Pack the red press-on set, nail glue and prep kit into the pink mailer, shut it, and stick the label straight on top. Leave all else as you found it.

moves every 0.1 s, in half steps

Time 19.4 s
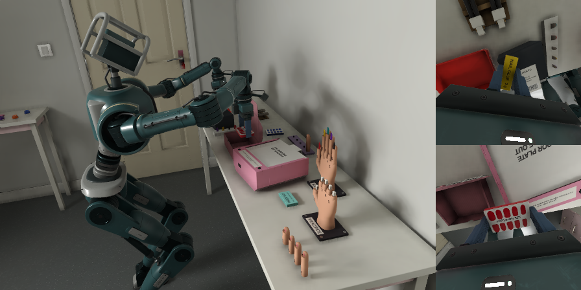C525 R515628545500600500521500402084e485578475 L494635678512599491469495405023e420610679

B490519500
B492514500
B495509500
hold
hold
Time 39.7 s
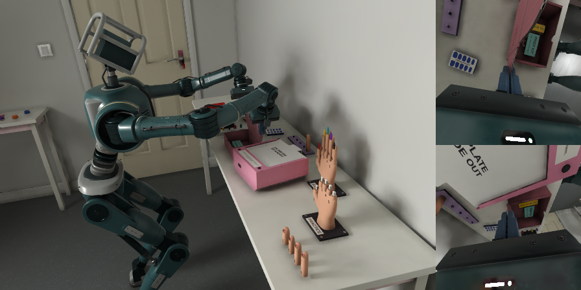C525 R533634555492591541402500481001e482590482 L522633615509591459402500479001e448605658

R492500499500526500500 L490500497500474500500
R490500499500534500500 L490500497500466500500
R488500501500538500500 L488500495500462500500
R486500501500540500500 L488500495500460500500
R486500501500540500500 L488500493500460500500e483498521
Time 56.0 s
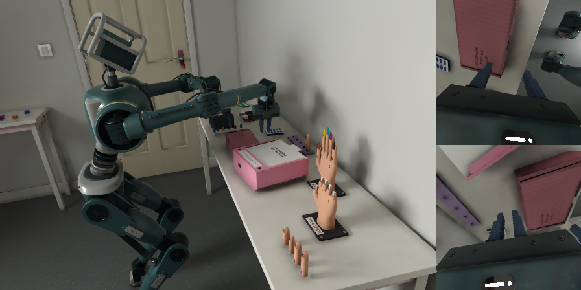C525 R539641576496597522401499490018e484584514 L491639591518598502403518484067e450598657

R495458424474514500500e492450464 L433484546504502470500
R496472440480512499500 L448488535503500478500
R497482458488508499500 L465492524501500486500
R499492478494504500500 L483496511502500494500
hold
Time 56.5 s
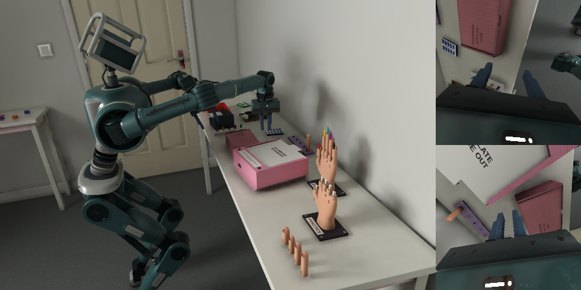C525 R538633562499600508400499499018e483576507 L479636599536593504408536485067e440597668

hold
L500500500500500500500
L500500500
B500500501
B496500511
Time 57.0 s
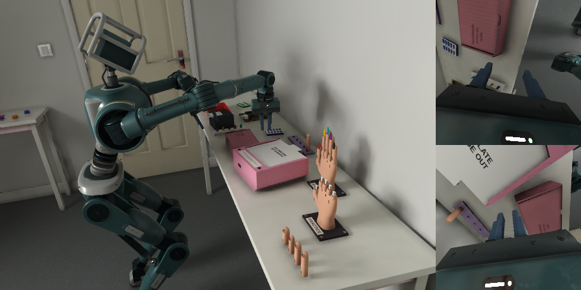C525 R538634562499600507400499499018e483576508 L479636599536593504408536485067e440597668

B489499528
B482499547
B479499557
B479499556
B482499546
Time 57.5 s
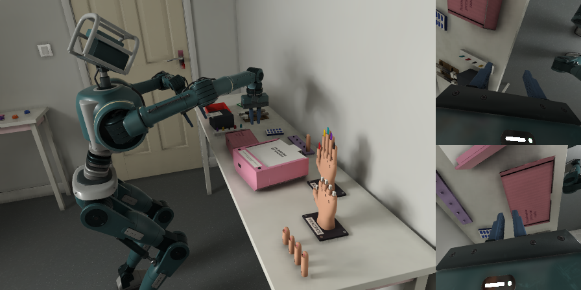C525 R527634584497600507401499483018e481576521 L463636611535593509411536471067e414597673

B489499529
hold
hold
hold
hold
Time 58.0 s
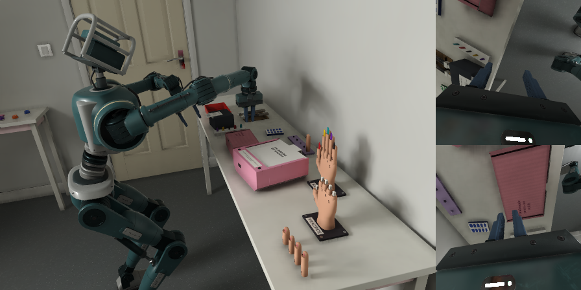C525 R523634590497600507402499478018e480576525 L458636614534593511413536466067e406597674

hold
hold
R505494480496502498496 L501502518502500494480
R509488459492506497500 L503504540505500486500
R511484451490506497500 L502508564509502477500
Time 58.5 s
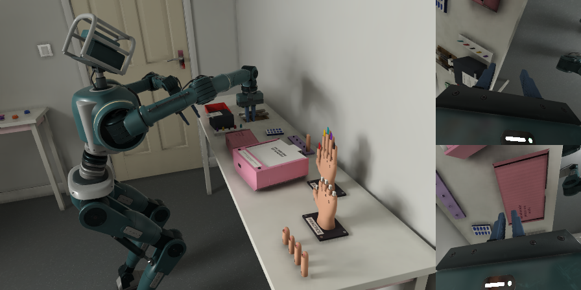C525 R525632585499600503402499481014e480575523 L458637619540590513416543467049e402598676

R509488457492506497500 L505508580510502471500
R504494474 L508510590512502467500
L510510592512502465500
R500500500498500500500 L510508590512502463500
L512506585514502463500
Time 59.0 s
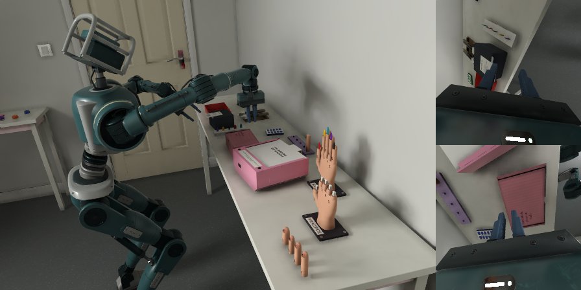C525 R525631580500600500401500483014e481573519 L460639642566572521432569475047e377602686

R500500500 L511506573514500463500
L510504561514500465500
L509502546512502467500
L506500534512502469500
L503500522508500475500
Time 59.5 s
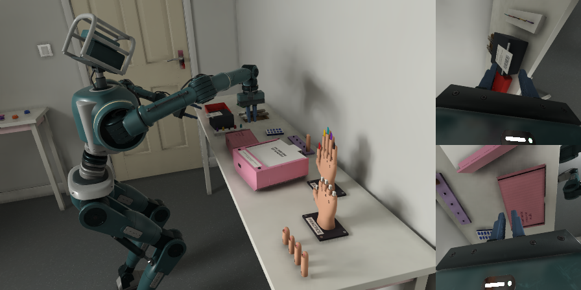C525 R525631580500600500401500483014e481573520 L462640655582550527453587484047e359606687

L503498512505500484500
L502498506503500492500
hold
hold
L518506505
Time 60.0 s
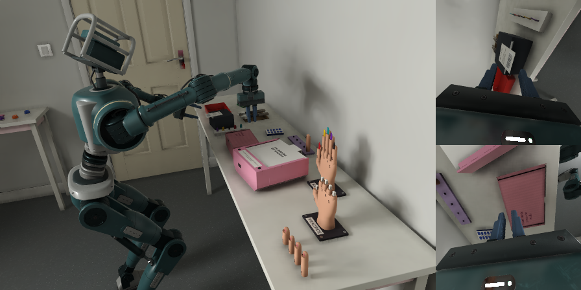C525 R525631580500600500401500483014e481573520 L463640657586542529460591487047e356607687

L537512512
L547518515
L545520515e534506500
L539518512
L531514510
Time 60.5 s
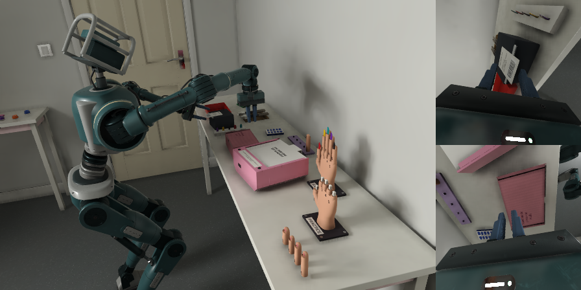C525 R526631580500600500401500483014e481573520 L474644660586542529460591487047e364609686

hold
L504502502
hold
hold
L500500500500500500460
L500500500500500500460
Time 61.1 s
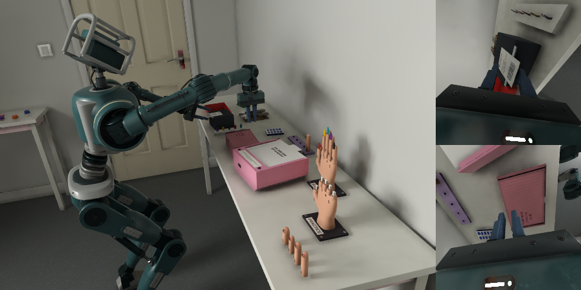C525 R525631580500600500401500483014e481573520 L475645661586542529460591487037e366609686

L500500500500500500460
hold
hold
hold
hold
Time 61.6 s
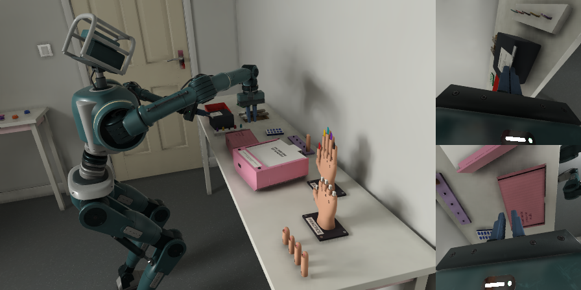C525 R525631580500600500401500483014e481573520 L475645661586542529460591487000e366609686

hold
hold
hold
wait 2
L500486500
L500468500
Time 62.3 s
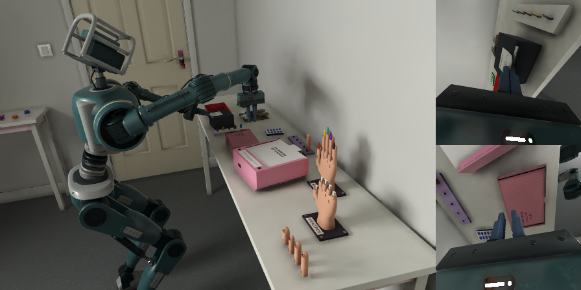C525 R526631580500600500401500483014e481573520 L475643661586542529460591487000e366609686

L500456500
L500450498
L505438488500502500500
L514428469500504500500
L526442436500506500500
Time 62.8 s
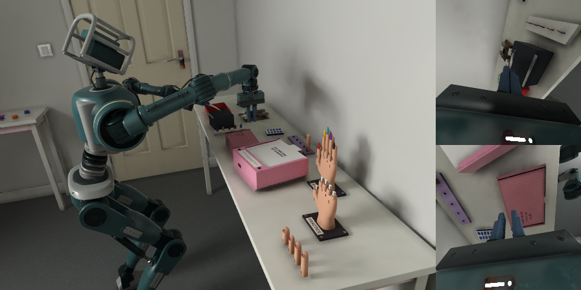C525 R525631580500600500401500483014e480573520 L477628656586542527460591487000e368604687

L538464407500508500500e587494488
L545484395500506500500e611500475
L547492395500504500500
L547498395
L549500395500502498500
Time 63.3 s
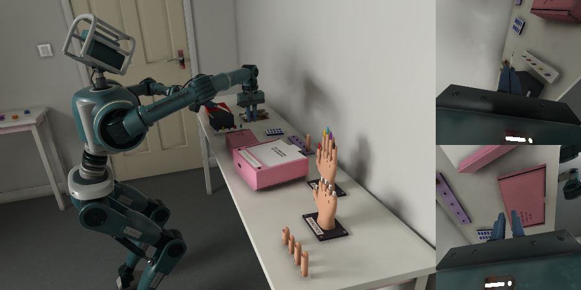C525 R525631580500600500401500483014e480573520 L487624632587543523459590489000e395605680

L549504395
L547508395500504500500e596508428
L545514395500504500500e585504426
L545516395500504500500
L543522395500506500500
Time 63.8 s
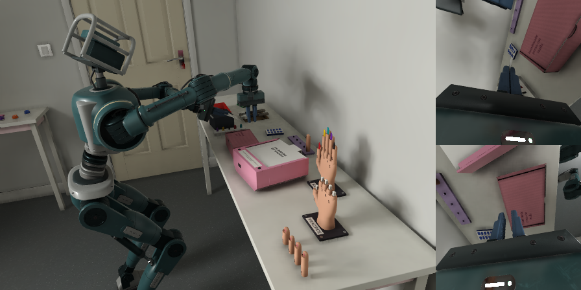C525 R525631580500600500401500483014e480573520 L500627605588542521459591490000e419608661

L541526395500506500500
L540528401500508500500
L534526410500508500500
L528520430e526506444
L519514453
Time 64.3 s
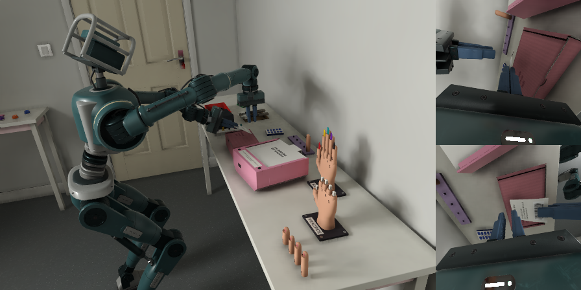C525 R526631580500600500401500483014e480573520 L511634580589542517458591493000e431612641

L509506477500502500500
L501502492
hold
hold
L492512505
R498504500 L486526507500502500500
